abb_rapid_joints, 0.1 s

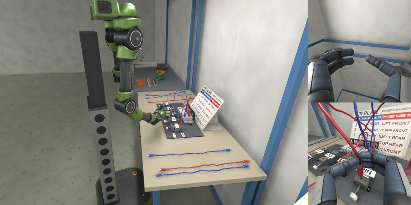R joints -28 -14 73 128 -37 -46, 467 12 132, 96 27 -10, 28 -96 4, 0, tips 0 -9 129, 12 7 130, -12 10 130. L joints 74 13 115 63 -100 -57, 429 583 541, 96 -17 21, 22 3 -97, 24, tips 0 21 129, 12 -20 130, -12 -20 130. Torso joints 840. Base. Camera -149 -1193 804, 33 85 -40, 93 -36 0
T_ROB_R: MoveAbsJ [-28.1,-14.0,72.6,128.3,-36.7,-45.8], vmax, fine, tool0;
T_ROB_R: g_MoveTo 0.4;
T_ROB_R: Set_thumb [0.0,-9.3,128.7];
T_ROB_R: Set_index [11.5,6.8,130.2];
T_ROB_R: Set_middle [-11.5,9.6,130.0];
T_ROB_L: MoveAbsJ [73.6,12.6,115.1,62.7,-99.8,-56.6], vmax, fine, tool0;
T_ROB_L: g_MoveTo 23.8;
T_ROB_L: Set_thumb [0.0,21.2,129.5];
T_ROB_L: Set_index [11.5,-20.0,130.3];
T_ROB_L: Set_middle [-11.5,-19.5,130.4];
Set_torso [839.7];
Set_base [0.0,0.0,0.0];

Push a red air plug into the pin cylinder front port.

T_ROB_R: MoveAbsJ [-28.3,-12.7,70.4,130.3,-36.8,-48.3], vmax, fine, tool0;
T_ROB_R: g_MoveTo 0.0;
T_ROB_R: Set_thumb [0.0,-3.5,125.6];
T_ROB_R: Set_index [11.5,1.8,128.2];
T_ROB_R: Set_middle [-11.5,5.8,127.9];
T_ROB_L: g_MoveTo 23.7;
T_ROB_L: Set_thumb [0.0,21.2,129.4];
T_ROB_L: Set_index [11.5,-20.4,130.2];
T_ROB_L: Set_middle [-11.5,-19.7,130.2];
Set_base [0.0,-0.1,0.0];
